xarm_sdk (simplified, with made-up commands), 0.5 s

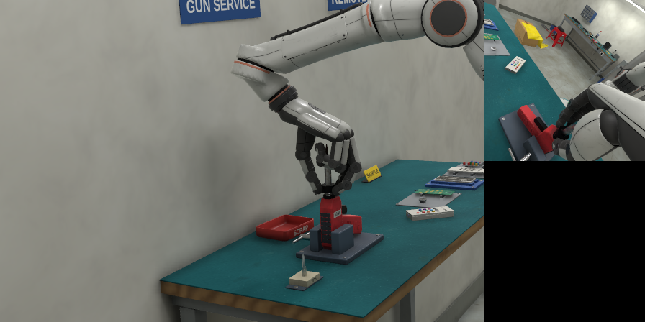R 584 -1 931, 0 1 -100, -86 -50 0, 19, tips 22 46 176, 33 87 177, 8 86 177, -14 58 85, -30 58 77. Base. Camera -253 1314 1305, 62 -76 -20, -78 -62 -7
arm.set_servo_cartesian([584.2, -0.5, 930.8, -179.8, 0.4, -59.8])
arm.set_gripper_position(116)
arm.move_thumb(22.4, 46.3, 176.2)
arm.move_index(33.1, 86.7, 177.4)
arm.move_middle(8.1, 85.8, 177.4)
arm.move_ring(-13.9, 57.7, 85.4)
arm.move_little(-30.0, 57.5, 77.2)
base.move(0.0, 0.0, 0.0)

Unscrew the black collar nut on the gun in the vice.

arm.set_servo_cartesian([583.6, -0.9, 931.4, -180.2, 0.2, 1.6])
arm.set_gripper_position(24)
arm.move_thumb(22.5, 71.0, 168.2)
arm.move_index(32.1, 75.5, 173.4)
arm.move_middle(8.0, 74.2, 172.6)
arm.move_ring(-14.8, 60.4, 79.7)
arm.move_little(-30.5, 59.0, 73.0)
